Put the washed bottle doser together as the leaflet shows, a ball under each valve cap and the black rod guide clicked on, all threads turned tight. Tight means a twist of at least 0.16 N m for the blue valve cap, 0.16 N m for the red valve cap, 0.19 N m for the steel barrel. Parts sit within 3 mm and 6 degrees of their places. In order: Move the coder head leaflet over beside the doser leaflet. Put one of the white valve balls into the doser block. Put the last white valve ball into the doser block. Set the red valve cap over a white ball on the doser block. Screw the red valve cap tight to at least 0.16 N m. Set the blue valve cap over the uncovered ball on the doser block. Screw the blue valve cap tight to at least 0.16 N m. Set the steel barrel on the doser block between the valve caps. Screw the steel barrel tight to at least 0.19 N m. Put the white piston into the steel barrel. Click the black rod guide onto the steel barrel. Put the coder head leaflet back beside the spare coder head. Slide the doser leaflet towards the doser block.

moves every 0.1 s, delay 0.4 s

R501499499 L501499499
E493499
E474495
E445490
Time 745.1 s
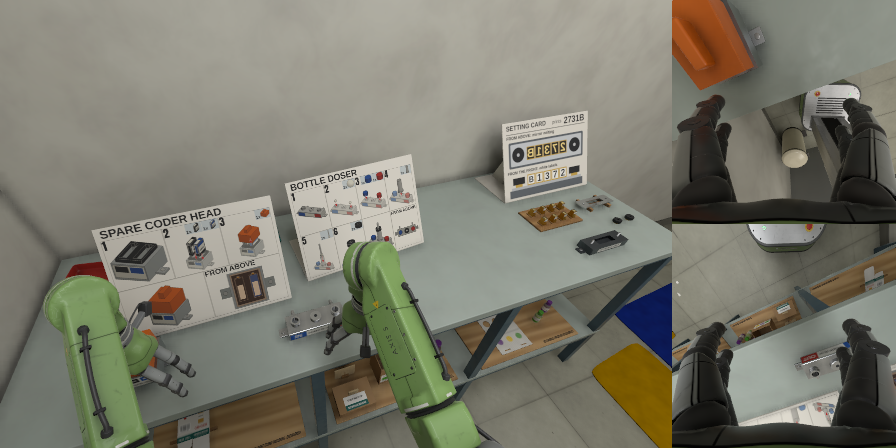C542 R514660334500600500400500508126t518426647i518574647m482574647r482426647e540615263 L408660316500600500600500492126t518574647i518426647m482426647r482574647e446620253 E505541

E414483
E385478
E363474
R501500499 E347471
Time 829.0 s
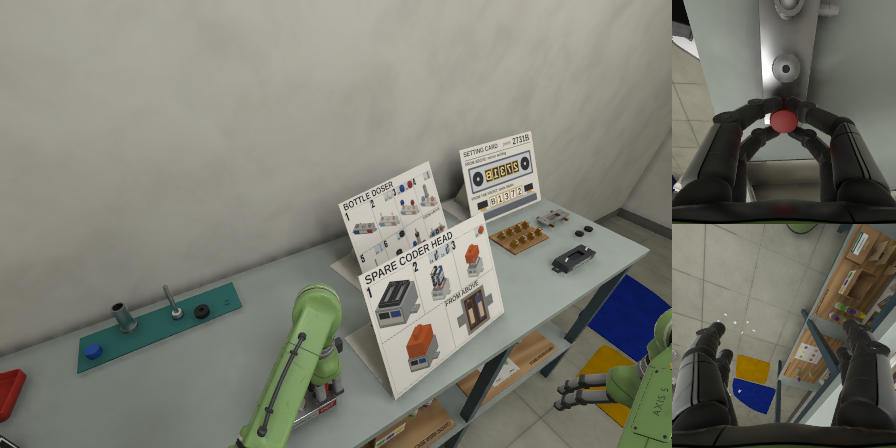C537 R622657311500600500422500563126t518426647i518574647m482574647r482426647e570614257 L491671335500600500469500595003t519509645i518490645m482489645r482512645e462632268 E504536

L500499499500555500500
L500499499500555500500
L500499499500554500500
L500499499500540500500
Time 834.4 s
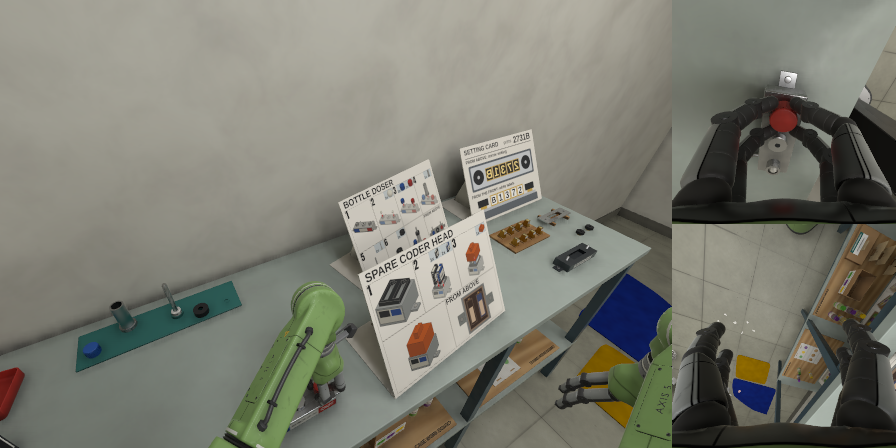C537 R622655311500600500422500563126t518426647i518574647m482574647r482426647e570612257 L491669334500600500559500419011t518513647i518486647m482486647r482514646e460613264 E504536

L500499499500554500500t500492496i500513494m500513494r500488495
L500498499500554500500
L500498499500555500500t499493497
L500498499500555500500
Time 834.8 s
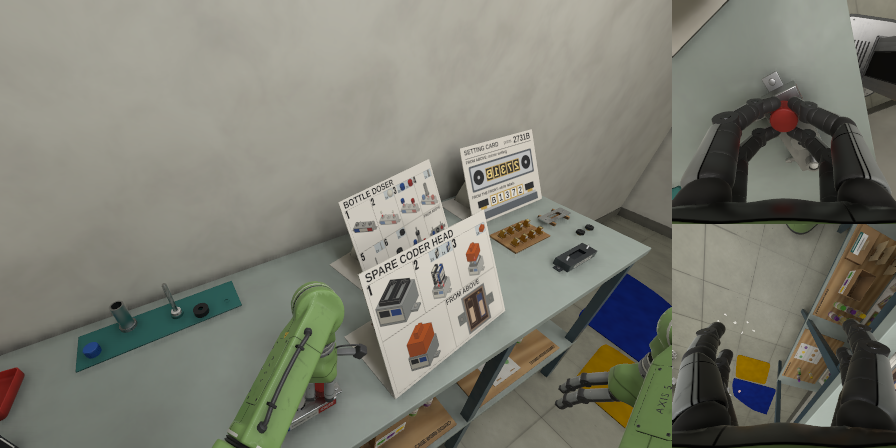C537 R622655311500600500422500563126t518426647i518574647m482574647r482426647e570612257 L491669334500600500491500400007t519511646i518489646m482489646r482511645e461617264 E504536

L499498498500555500500
L499498498500554500500
L499498499500554500500
L499498499500554500500
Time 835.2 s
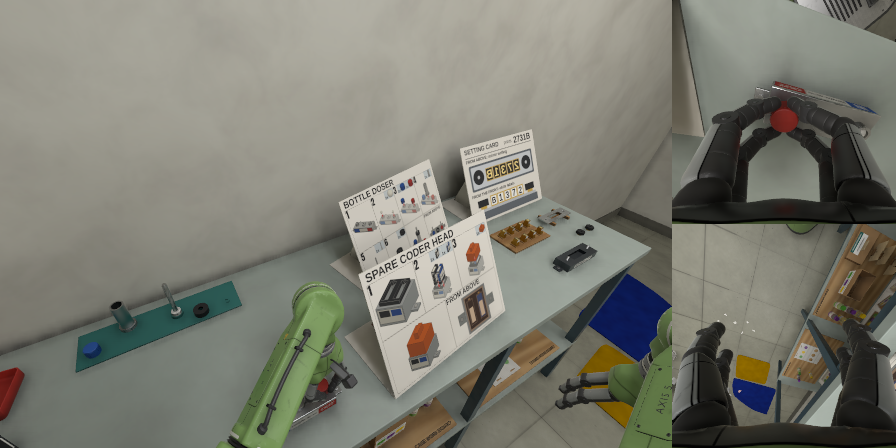C537 R622655311500600500422500563126t518426647i518574647m482574647r482426647e570612257 L492669334500600500415500448005t519510645i518489645m482490645r482510645e461621265 E504536

L499498499500554500500
L499498499500555500500
L499498499500555500500
L499498499500555500500
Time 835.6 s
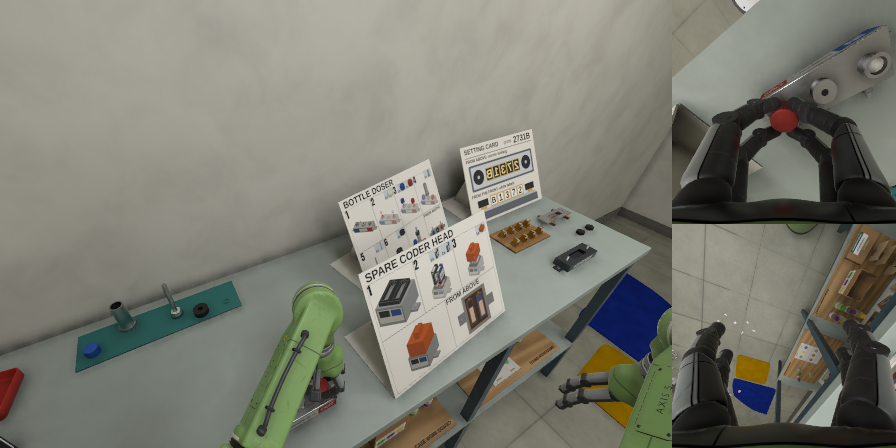C537 R622655311500600500422500563126t518426647i518574647m482574647r482426647e570612257 L491669334500600500404500527005t519510645i518489645m482490645r482510645e461625265 E504536

L499498499500555500500e501502501
L499498499500554500500
L499498499500554500500e500500501
L499498499501555500500e500498500
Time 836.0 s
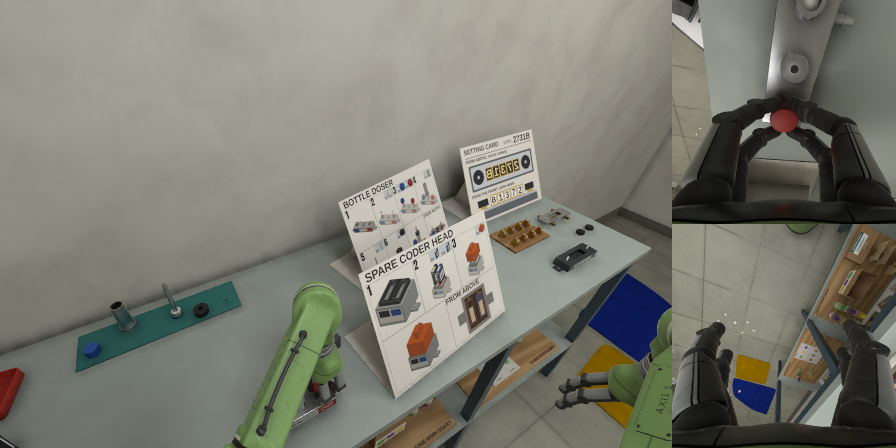C537 R622655311500600500422500563126t518426647i518574647m482574647r482426647e570612257 L491669334500600500454500589006t519511645i518489645m482490645r482510645e461628267 E504536

L499498499501555500500
L499498499500554500500
L499498499500550500500
L499498499500532500500
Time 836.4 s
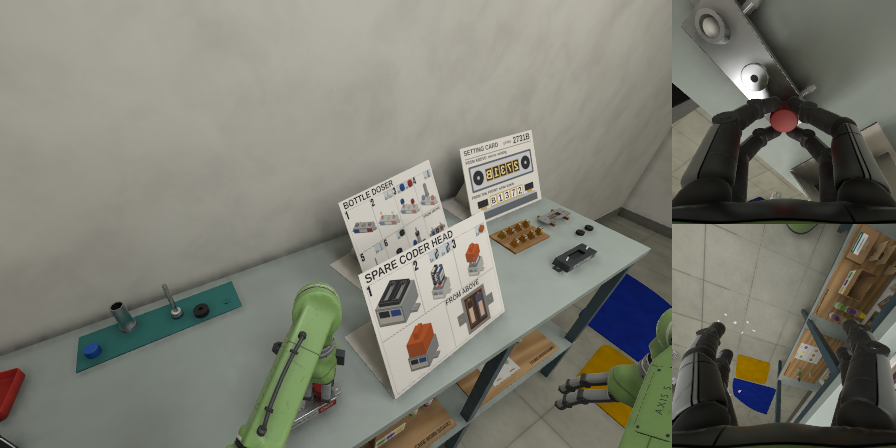C537 R622656311500600500422500563126t518426647i518574647m482574647r482426647e570613257 L491670334500600500524500597006t519510645i518489645m482490645r482510645e462629267 E504536

hold
Lt499495498i501510496m501509496r501491496
Lt499496499i501508497m501506497r501494498
Li501508497m501507497r501494497
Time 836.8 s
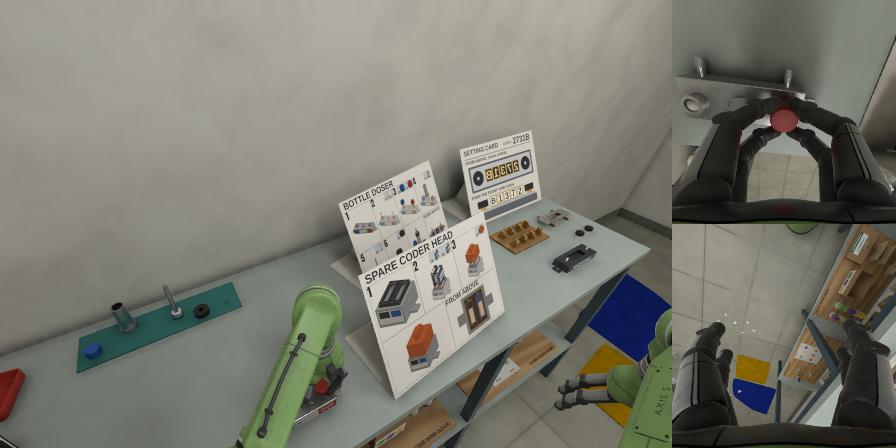C537 R622656311500600500422500563126t518426647i518574647m482574647r482426647e570613257 L491671334500600500589500545005t519510645i518489645m482490645r482510645e462632267 E504536

Li501508497m501507497r501494497
Li501508497m501507497r501493497
L499497499i501508497m501507497r501493498
Li501508497m501507497r501493498
Lt499495498i501508497m501507497r501493497
Li501508497m501507497r501493497
Li501508497m501507497r501493497
Lt499498499i501504499m501504499r501497499
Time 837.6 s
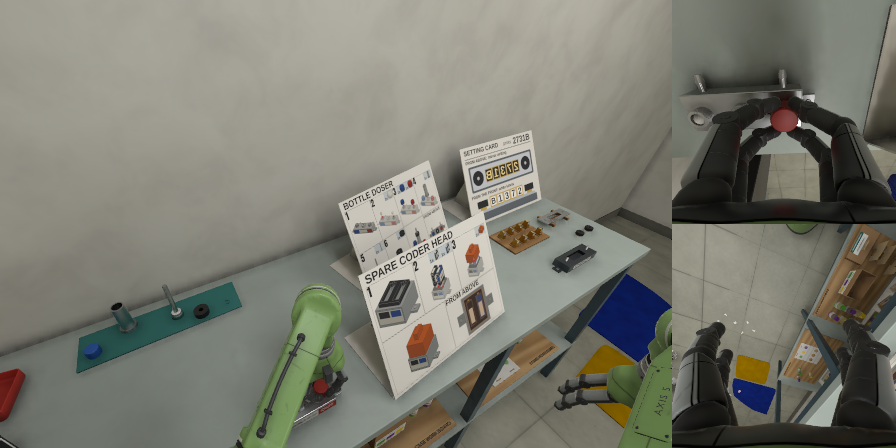C537 R622656311500600500422500563126t518426647i518574647m482574647r482426647e570613257 L491670334500600500591500541007t519511646i518488646m482489646r482511645e462632267 E504536

Lt501500500i500500499m500501500r500500501
Lt500501500i500499500m500499500r500501500
L499498499500499500500t500502500i500499500m500499500r500501500
L499499499500487500500t499502499i500498499m500498499r500502499
L499499500500467499500t500503499i500497499m500497499r500503499
L499499499500452499500t500504500i500496500m500496499r500504500
L499499499500447500500t500503500i500496500r500504500
L499500499500447500500i500498500r500502500
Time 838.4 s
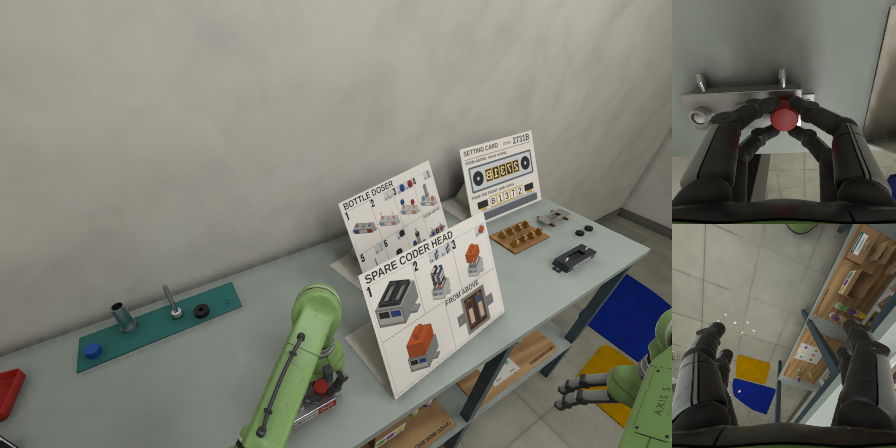C537 R622656311500600500422500563126t518426647i518574647m482574647r482426647e570613257 L491670334500600500587500549012t519514646i518486646m482487646r482513646e462631267 E504536

L499500499500447500500t500501501i500499501m500498501r500502501
L499500499500447500500
L499499499500447500500i500499501
L499500498500447500500t500501500
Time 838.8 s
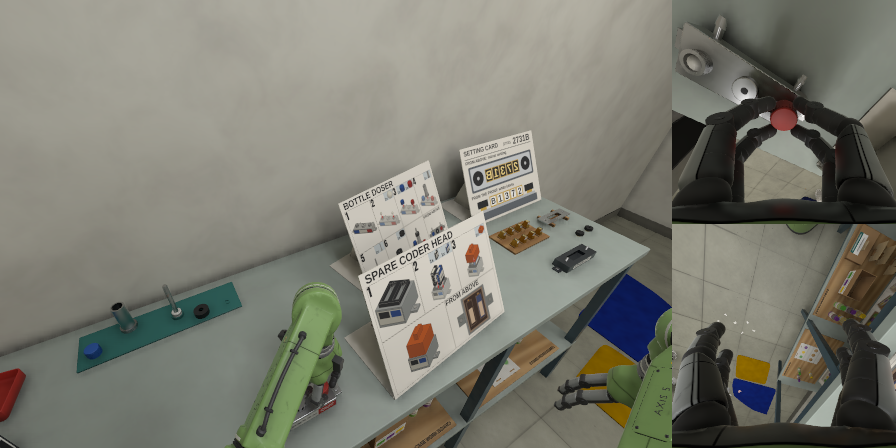C537 R622656311500600500422500563126t518426647i518574647m482574647r482426647e570613257 L491670335500600500530500595019t519517645i518482646m482483645r482517646e461627266 E504536

L499499499500448500500m500499500
L499499499500447500500
L499499499500447500500e500495500
L499500499500447500500e500500500
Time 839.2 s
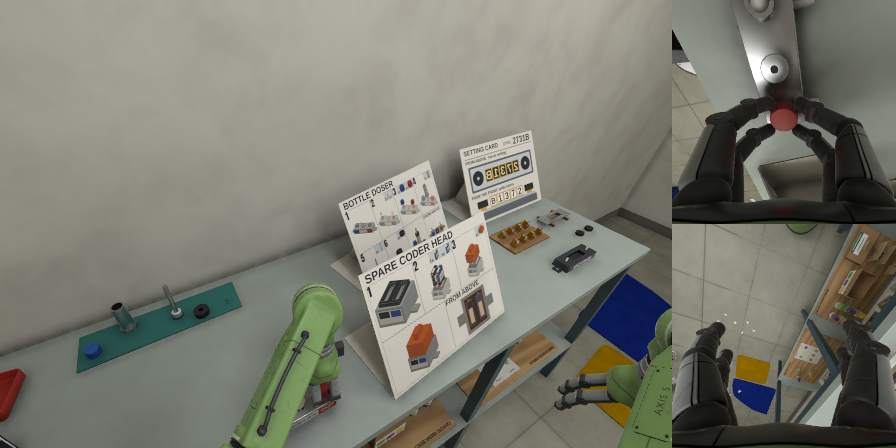C537 R622656311500600500422500563126t518426647i518574647m482574647r482426647e570613257 L491670335500600500461500592021t519518647i518481647m482482646r482518647e461624265 E504536

L500500500500447499500
L499499499500447499500e500498500
L499499499500447500500e500502500
L499499499500447500500e501501501
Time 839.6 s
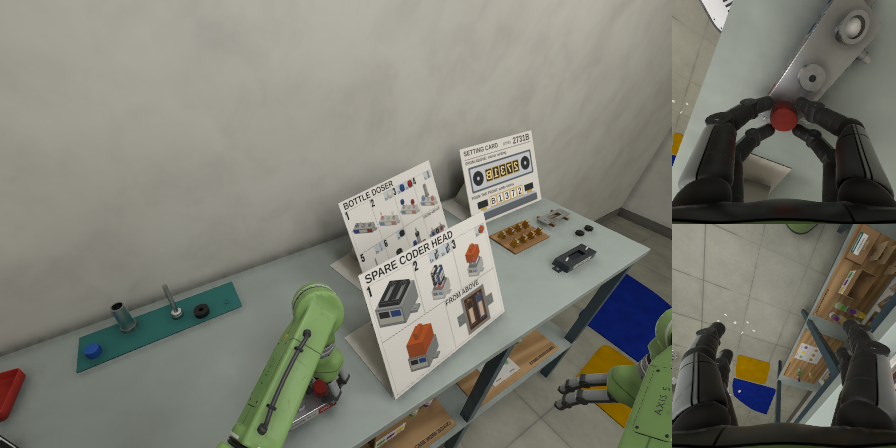C537 R622656311500600500422500563126t518426647i518574647m482574647r482426647e570613257 L491670334500600500407500537022t519519646i518481647m482481646r482518647e461620265 E504536

L499499499500447500500e500500501
L499500499500447500500e500500501
L499500499500447500500e500500501
L499499499500448500500e500501501
